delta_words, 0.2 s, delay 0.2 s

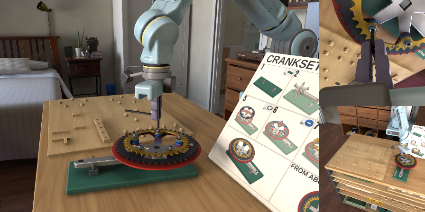R -4 208 625, 1 100 -1, -36 -1 -93, 4. Base. Camera 1156, 0 29 96, 100 -1 0

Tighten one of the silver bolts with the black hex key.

R down 7 cw 4 close 4 B500500500
